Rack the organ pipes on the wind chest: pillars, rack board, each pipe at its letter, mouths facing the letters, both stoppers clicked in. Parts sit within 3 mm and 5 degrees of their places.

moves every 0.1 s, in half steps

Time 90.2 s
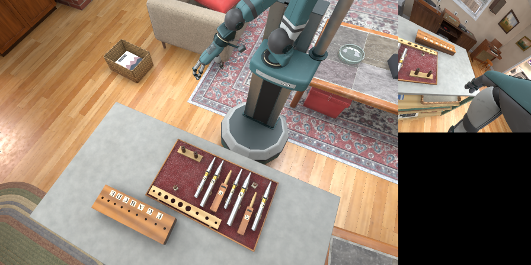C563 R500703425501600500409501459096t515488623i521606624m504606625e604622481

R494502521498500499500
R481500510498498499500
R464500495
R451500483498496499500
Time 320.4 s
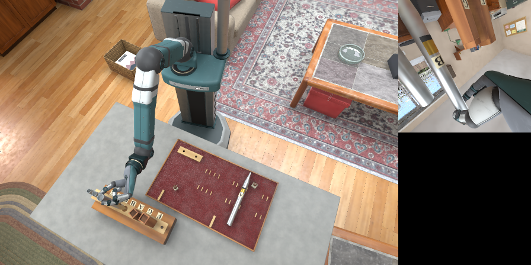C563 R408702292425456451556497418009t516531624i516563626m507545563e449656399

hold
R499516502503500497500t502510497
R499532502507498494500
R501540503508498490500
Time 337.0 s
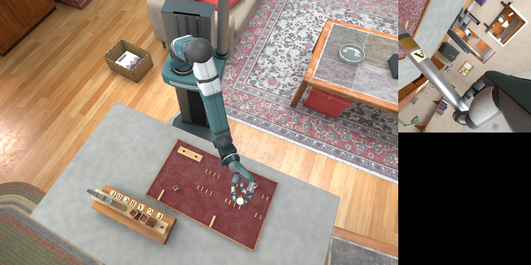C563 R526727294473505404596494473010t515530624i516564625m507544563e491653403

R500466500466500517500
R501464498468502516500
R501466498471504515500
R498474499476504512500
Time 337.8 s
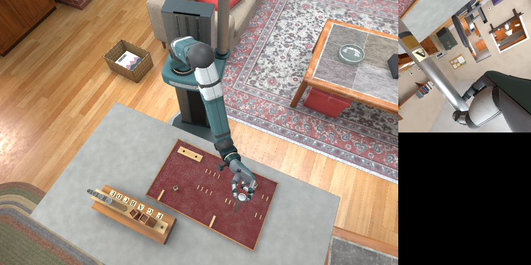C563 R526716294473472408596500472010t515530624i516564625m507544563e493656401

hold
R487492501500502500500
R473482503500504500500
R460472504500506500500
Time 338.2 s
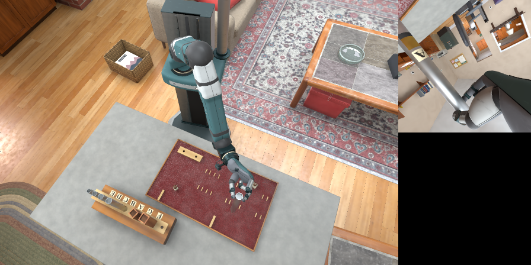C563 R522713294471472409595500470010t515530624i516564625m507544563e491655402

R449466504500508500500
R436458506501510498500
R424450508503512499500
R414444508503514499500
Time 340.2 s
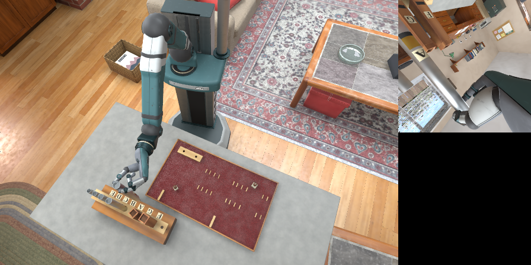C563 R423692298426477437565499424010t515530624i516564625m507544563e458638417

R468506456500504500500
R481506461
R487506467
R491508473t502510498i501492498m500501499
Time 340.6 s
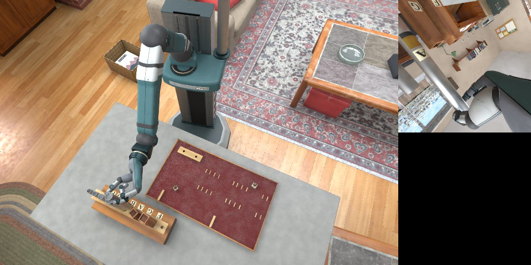C563 R418693290425477438564499423010t515530624i516564625m507544563e455643411

R493510480
R495508490500500500500
hold
R500498500
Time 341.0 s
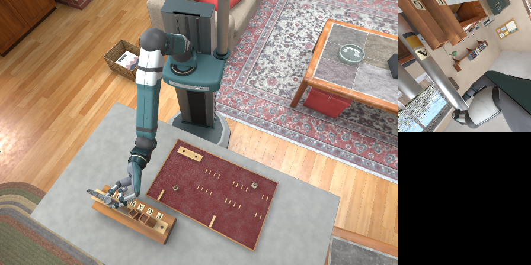C563 R417695288424478438563499423010t517530624i516565625m507545562e454645408

hold
hold
hold
R500498500501500503500
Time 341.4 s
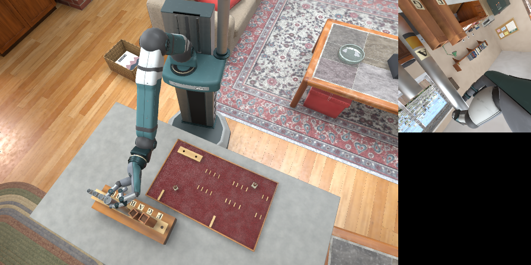C563 R418695288424478438563499423010t517530624i516565625m507545562e455645408

R501496498504500506500t499509497
R499496497504502506500
R498498499504502506500
hold
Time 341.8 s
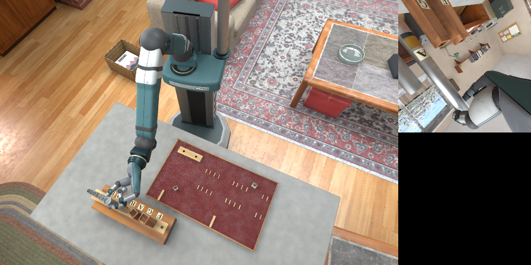C563 R417694287425476438563504422010t516530624i516565625m507545562e455644409

R500500500501500503500
hold
hold
R499500502499500497500
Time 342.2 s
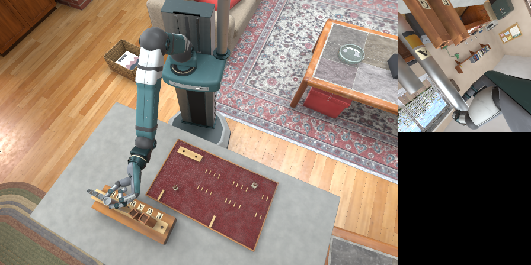C563 R417694287425476438563505422010t516530624i516565625m507545562e455645409

R499502502498500495500
R499504502500500494500
R500508500500500496500
R502510501
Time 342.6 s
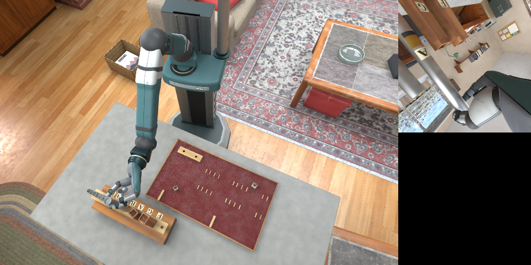C563 R417696288425478438563502422010t516530624i516565625m507545562e455645408

R502512501
hold
hold
hold
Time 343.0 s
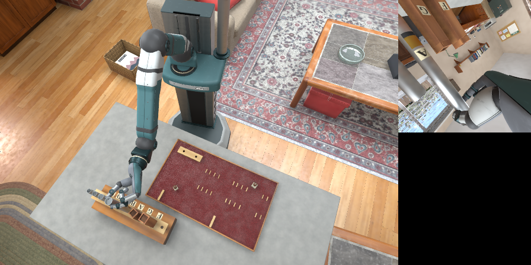C563 R418697288425478438563502422010t516530624i516565625m507545562e454645408

R498516499501500496500
R497532501504500495500
R499540502505500493500
R500540500505500493500
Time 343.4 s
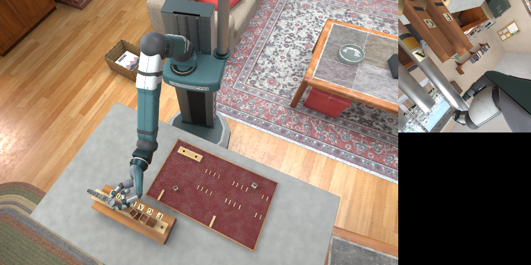C563 R417704288424482437563501423010t516530624i516565625m507545562e454647406

R500538500505500493500
R500534500505500493500
R500520500503500497500
hold
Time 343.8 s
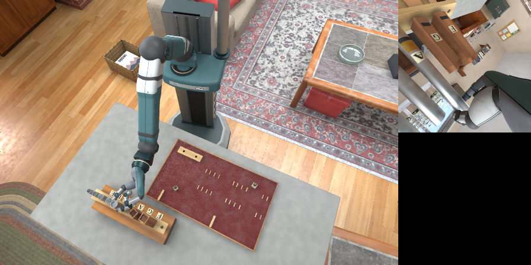C563 R417710288424486437564502423010t516530624i516565625m507545562e453649404

hold
hold
R501504503
R501510503
R501512503
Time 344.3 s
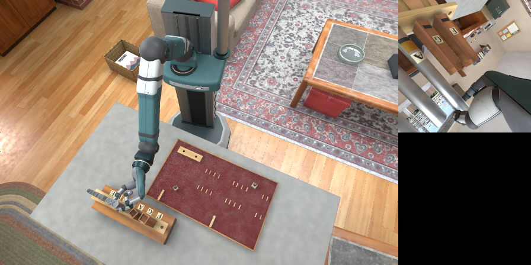C563 R417711288424486437564502423010t516530624i516565625m507545562e453650403

R500512500497500501500
R500512500
R500512500500500500500
hold
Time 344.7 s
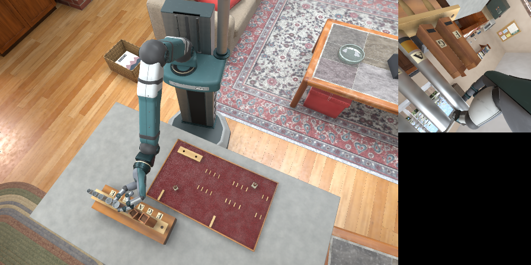C563 R417713288424486437564501423010t516530624i516565625m507545562e453651402

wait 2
Rt500507498i501493498
Rt500502500i500498500
Rt500499500i500501500
Rt500498500i500502500
Rt500498500
Ri500501500
hold
Rt500499500m500499504
Rt500498500i500501500m500499506
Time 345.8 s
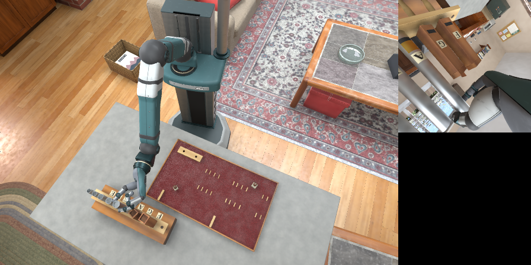C563 R417713288424486437564501423014t515527624i515567625m507545563e453651402

hold
Rm499500506
Rm499500506
R500500500501500496500
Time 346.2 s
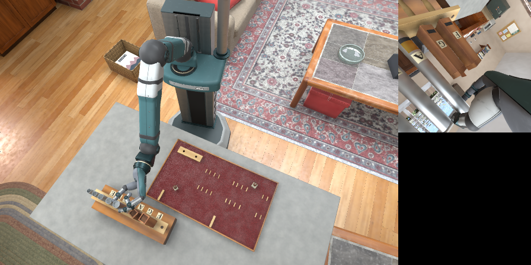C563 R417713288424486437564501423016t515526624i516568625m506544571e453651402

R500498500506500489500
R500496500512500481500m500500502
R500492500517500472500
R500492500522502464500
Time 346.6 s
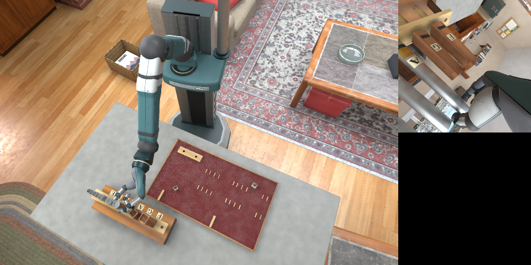C563 R417713288423501436564499423016t515526624i516568625m506544574e454648405

R501490498526504459500
R501490498527506457500
R499490497527508457500
R499490497527512457500
